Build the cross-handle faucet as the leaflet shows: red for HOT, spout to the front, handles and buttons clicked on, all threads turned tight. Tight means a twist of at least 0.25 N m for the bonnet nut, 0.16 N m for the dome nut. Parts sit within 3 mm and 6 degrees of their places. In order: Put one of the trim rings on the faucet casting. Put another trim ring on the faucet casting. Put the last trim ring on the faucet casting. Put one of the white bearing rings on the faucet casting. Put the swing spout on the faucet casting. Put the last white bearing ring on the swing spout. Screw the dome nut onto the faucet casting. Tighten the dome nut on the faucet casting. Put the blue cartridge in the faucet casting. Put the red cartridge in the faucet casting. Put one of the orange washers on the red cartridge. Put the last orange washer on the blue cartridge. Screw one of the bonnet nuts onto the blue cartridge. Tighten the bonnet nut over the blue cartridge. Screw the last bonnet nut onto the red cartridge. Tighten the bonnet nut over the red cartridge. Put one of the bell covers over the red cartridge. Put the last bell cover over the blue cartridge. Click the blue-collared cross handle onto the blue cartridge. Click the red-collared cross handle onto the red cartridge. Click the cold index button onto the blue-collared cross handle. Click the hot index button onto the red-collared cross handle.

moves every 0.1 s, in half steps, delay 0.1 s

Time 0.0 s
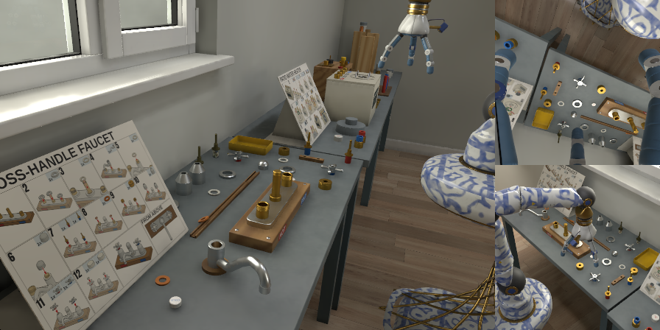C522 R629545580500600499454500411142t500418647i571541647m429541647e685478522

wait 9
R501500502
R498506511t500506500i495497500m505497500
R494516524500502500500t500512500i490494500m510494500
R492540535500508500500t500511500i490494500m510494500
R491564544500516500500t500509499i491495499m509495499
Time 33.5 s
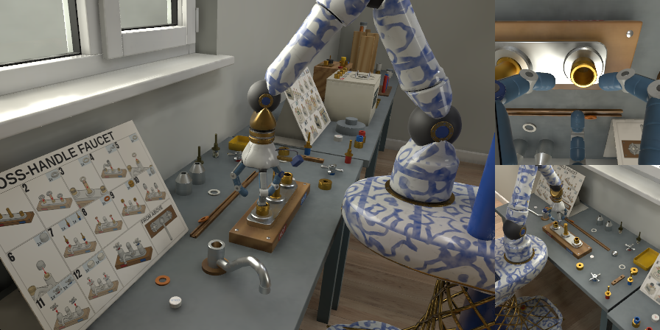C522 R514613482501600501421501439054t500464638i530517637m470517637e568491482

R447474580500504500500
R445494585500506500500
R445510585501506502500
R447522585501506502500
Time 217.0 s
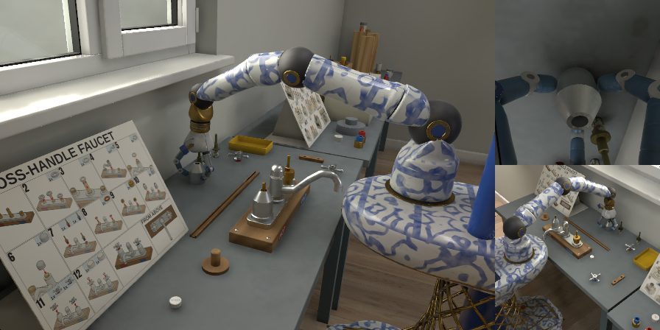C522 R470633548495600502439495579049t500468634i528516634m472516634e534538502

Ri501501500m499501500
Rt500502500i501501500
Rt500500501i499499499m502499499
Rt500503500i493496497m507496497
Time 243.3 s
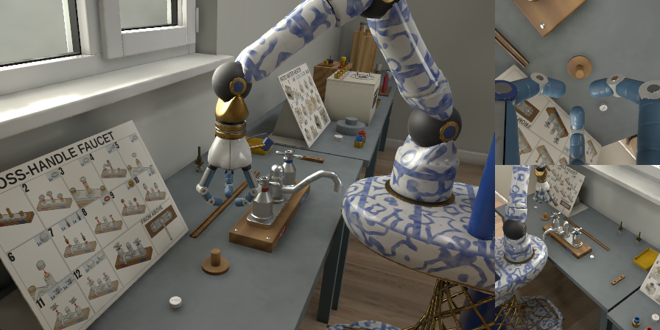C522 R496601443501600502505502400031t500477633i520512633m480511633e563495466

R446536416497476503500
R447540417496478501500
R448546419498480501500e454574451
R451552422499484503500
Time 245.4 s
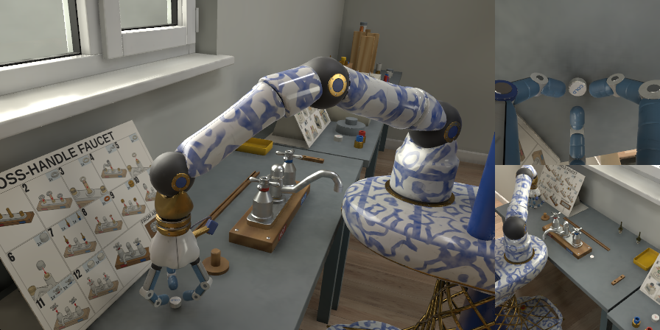C522 R474633409500600500530500405031t500477633i520512633m480511633e539536445

R500510500
hold
hold
hold
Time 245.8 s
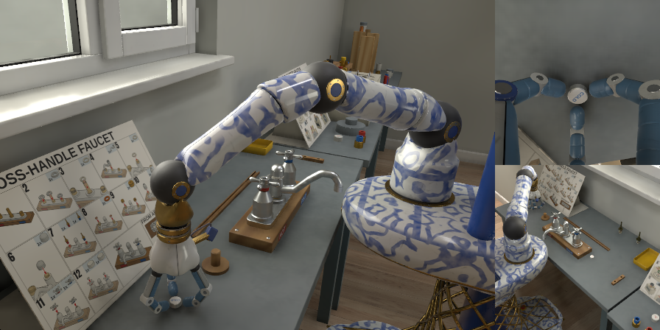C522 R474636409500600500530500405031t500477633i520512633m480511633e538538445

Rt500505500i495497500m504498500
hold
Rt500505500m504498500
Rt500504500i495497500m504498500
Rt500504500i495497500m504498500
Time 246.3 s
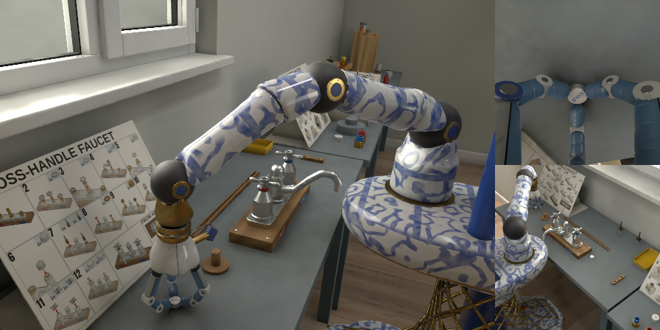C522 R474636409500600500530500405021t500482633i515509633m483509633e538538445

Rt500499500i499500500m504498500
Rt500501498i497498497m503499498
Rt500503497i495497495m505497496
R501490504
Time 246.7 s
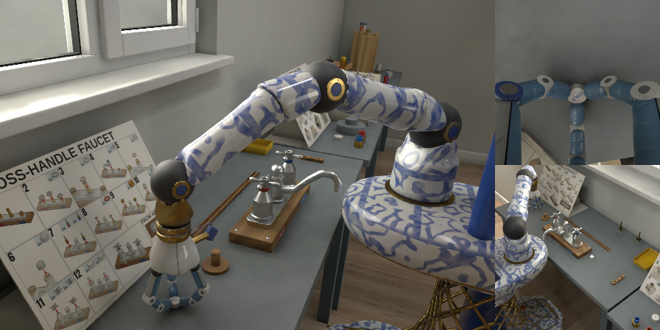C522 R474636409500600500530500405018t500482633i514508633m485509633e538537445

R504472505i495498497m504498497
R508450516i495497497
R517434534500504500500t500504498i494497497m505497497
R527428554500510500500i494496496m506497496
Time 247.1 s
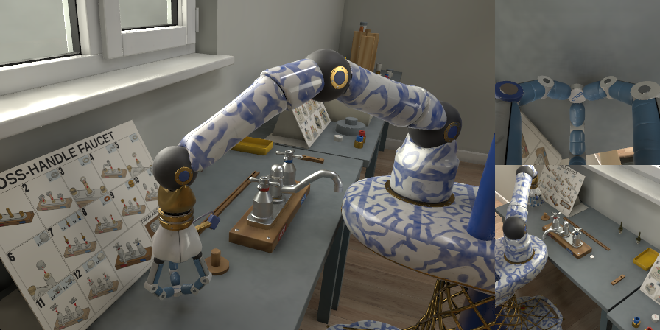C522 R476629412500600500530500404017t500483632i514508632m485508632e539532447

R534428566500518500500t500505497i493496496m506496496
R539434575501528497500i492496495m507496495
R542440582501536497500t500506496i491495494
R543446586501544497500m508495494
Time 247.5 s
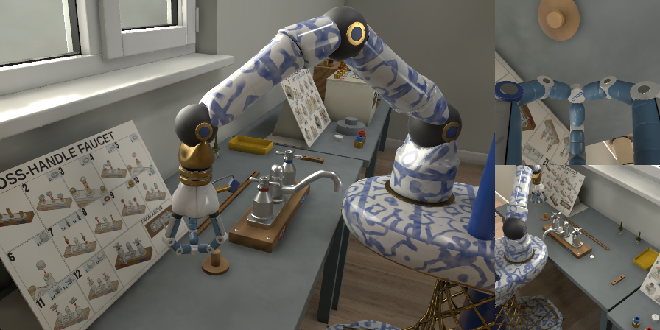C522 R483614426499600500514500401017t500483632i514508632m485508632e547514455

R544452588501548497500
R544456588499554498500
R546458592499560498500e556448528
R546460592501564497500
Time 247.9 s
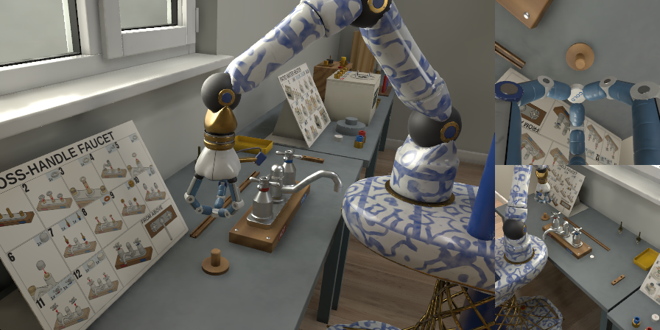C522 R492604444499600499477499403017t500483632i514508632m485508632e558499464

R546464592501566497500
R546466594499566498500
R549468595499568498500
R549470595501568497500
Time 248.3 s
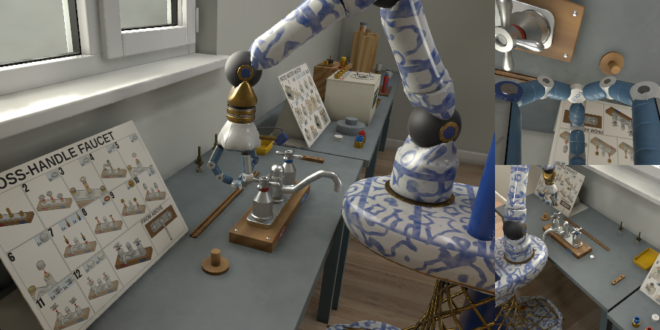C522 R502597463499600499435499424017t500483632i514508632m485508632e570490470

R547474596501568497500
R547476596501564497500
R547476596499562498500
R549478595499558498500
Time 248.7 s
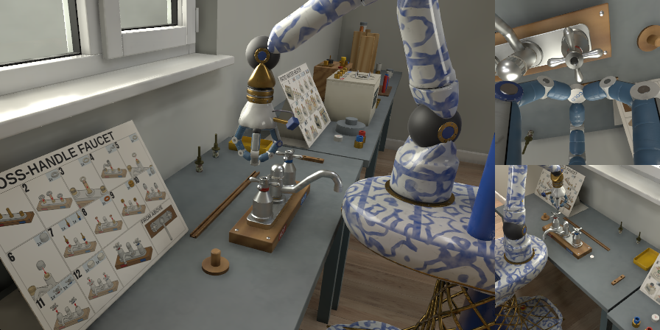C522 R512592481499600500409499458017t500483632i514508632m485508632e580484475

R547482596502552499500
R547486596502546499500
R550490597501540497500
R550494597501534497500
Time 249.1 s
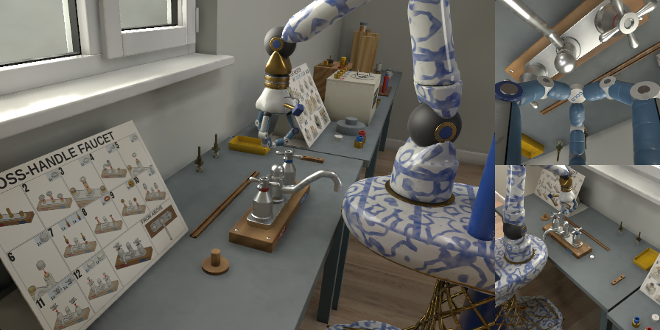C522 R523588503499600499400499499017t500483632i514508632m485508632e588482480

R546500594502524499500
R541508585502516499500
R535518570
R526526550
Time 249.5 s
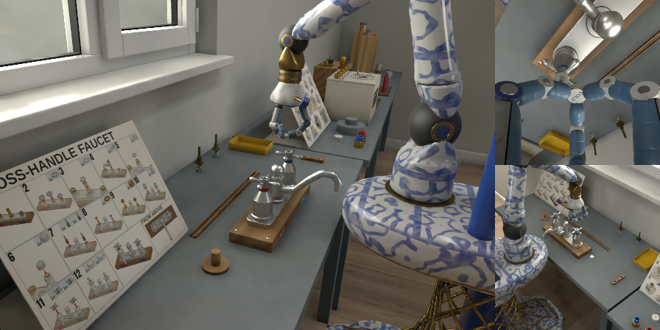C522 R533588522500600500401500516017t500483632i514508632m485508632e591481484

R516528530t500505497i494495496m507496496
R506522515m506496496
Rt500504497i495496496
R500502500m505496496
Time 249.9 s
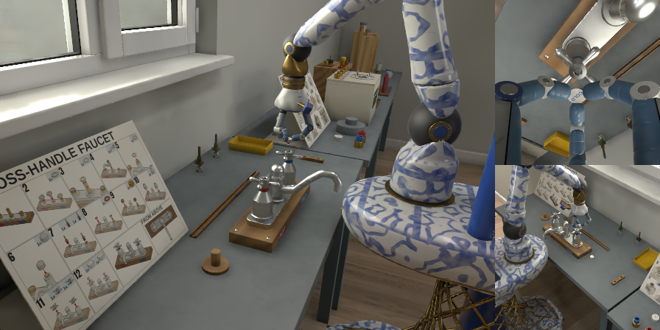C522 R536593528500600500401500516017t500483633i514507632m485508632e588482486

hold
hold
R502508489500502500500
R505516479
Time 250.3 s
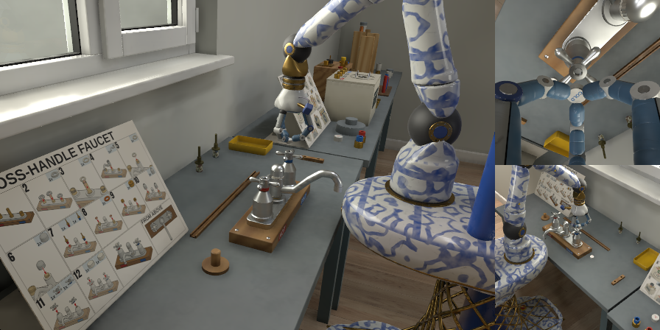C522 R536594527500600500401500516017t500482632i514507632m485508632e587482487

R506518481500502500500
R505516490
R502516495
R499514498
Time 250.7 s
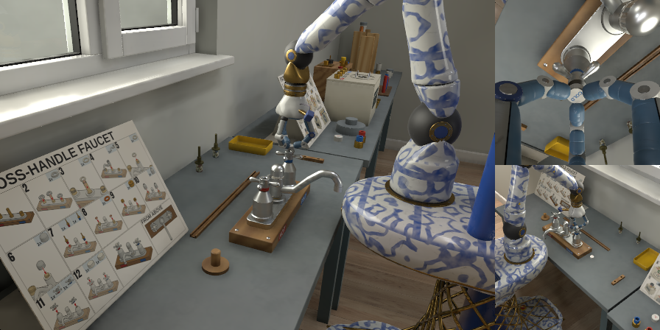C522 R537598524500600500401500517017t500482632i514507632m485508632e587482486

R500510500
R500510500
R500510500
R500512500t500506497i494496497m506496496
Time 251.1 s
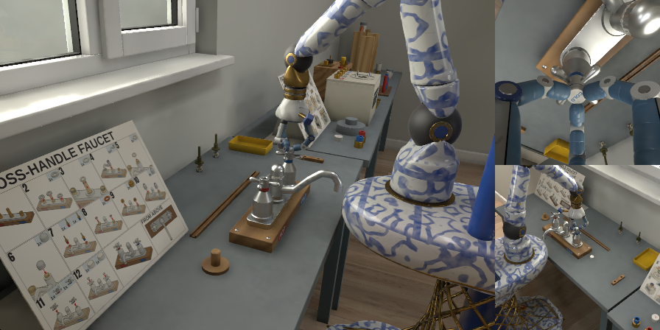C522 R537599524500600500401500517017t500483632i514507632m485508632e586483486

Ri493495497m507495496
R500512500m508495496
Ri493495496
Ri491495495m509496495
R500506500
R500502500
R500500500
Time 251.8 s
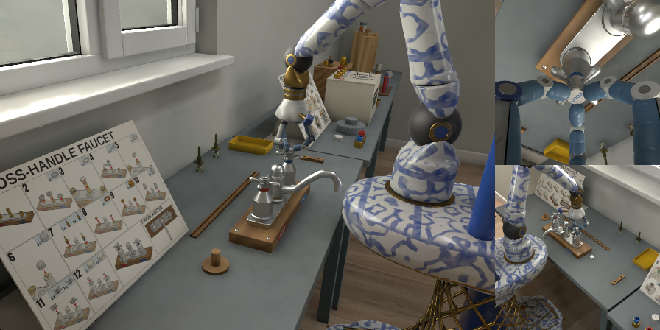C522 R537599524500600500401500517017t500483631i514508632m485508631e585483486

R500496500
R500496500
R500494500t500505497i492496495m507496495
Rt500506496i491495494m508496494
Rm509495494
hold
hold
R500500500
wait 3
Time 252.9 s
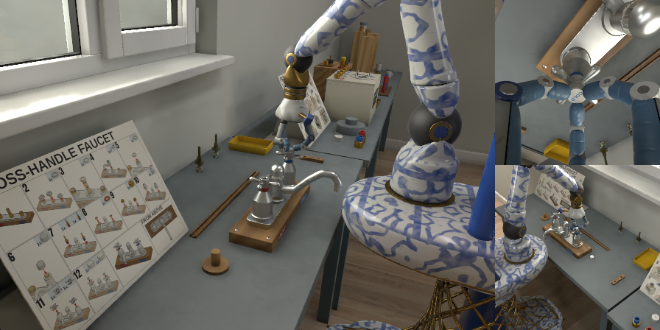C522 R537599524500600500401500517017t500483632i514507633m485508632e586483486

R500498500t500504498i494497497m505497497
R500496500500498500500t500501500i499499500m501499500
Rt500499500i501500500m499500500
R500494500500498500500t500498500i502501500m498501500
R501480502500500500500t500497500i503502500m498502500
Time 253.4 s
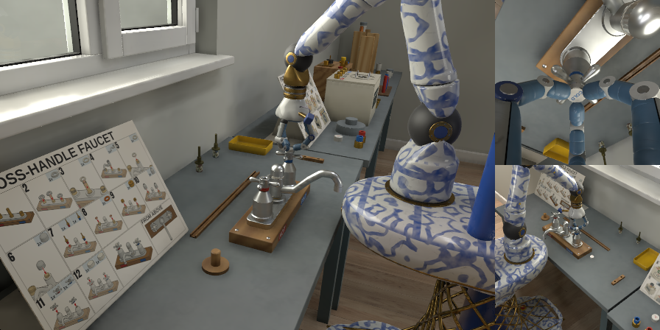C522 R537599524500600500401500516018t500482632i514507633m485508633e586483486

R503470507500504500500t500494500i506504500m495503500
R510474532497514499500t500496500m496503500
R515492556496524500500
R516524571495538498500
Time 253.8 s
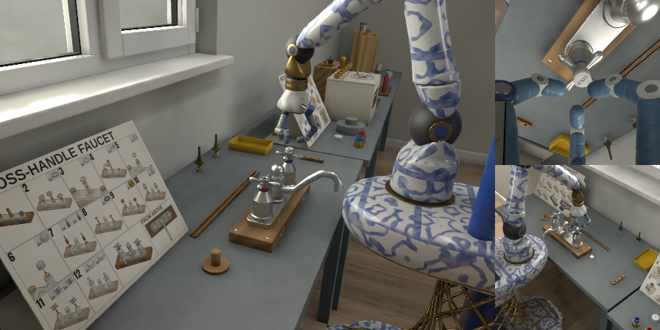C522 R538594528500600499403500522029t500477633i519511633m481511633e589482486

R517554573495550498500
R516572569492558497500
R515578563492560497500
R514580554494556496500
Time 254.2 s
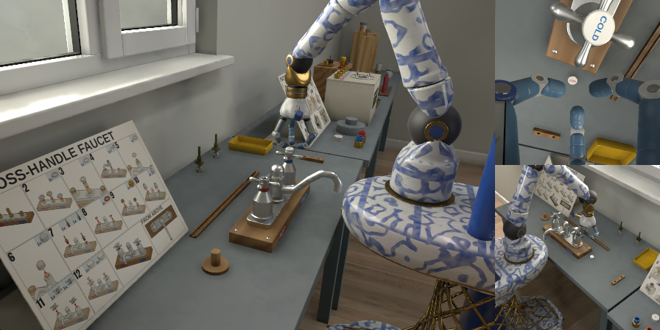C522 R542605543501600493417505556030t500477633i520511633m480511633e577487494

R511578547497546497500
R510570537497532499500
R507560525499518498500
R504546516500508500500
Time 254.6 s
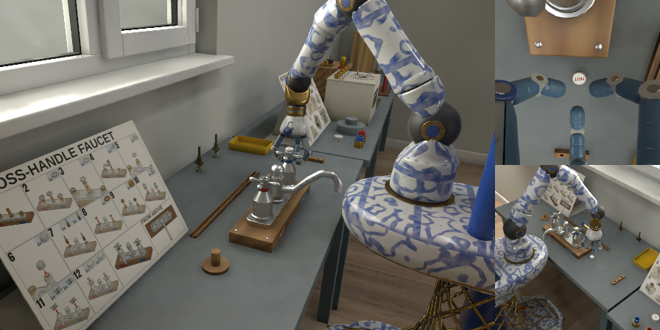C522 R544621552502599489438509578030t500477633i520511633m480511633e565498506

R502534506
R501518504
R500506500
hold
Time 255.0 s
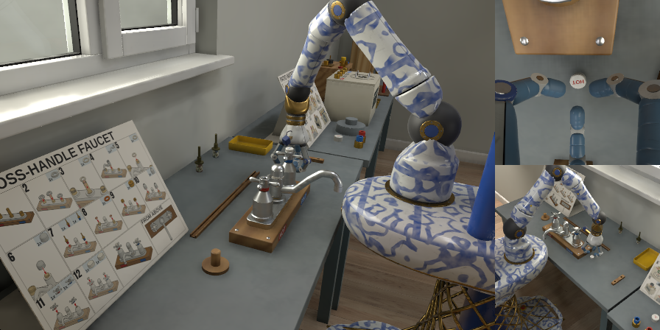C522 R545627553501599489439509579030t500477633i520511633m480511633e562502510

hold
R500510500495510498500
R501520497490520495500
R501528497487524494500
R501530497488522496500
